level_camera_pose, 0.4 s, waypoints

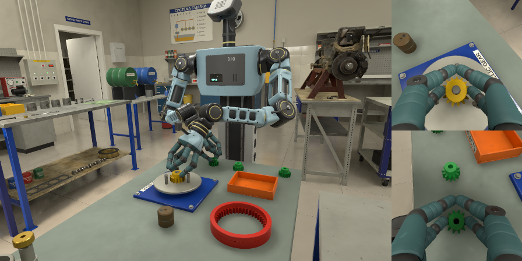R 69 338 907, 53 74 -42, -61 0 -79, 0, tips 19 -8 130, 19 6 130, -19 20 131, -19 -22 131. L -77 303 708, -56 72 -41, -59 0 81, 0, tips 19 6 131, 19 -7 131, -19 -25 131, -19 24 131. Base. Camera 382, -1 25 97, 100 3 0
R517584477553574458439500421000t500500500i500500500m500500500r500500500 L481576427444572459441500581000t500500500i500500500m500500500r500500500 B500500500

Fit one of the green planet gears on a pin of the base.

Rt500502499i500497498m500495498r500505499 L481576427444572459441500581042t500525501i500476501m500494500r500507500
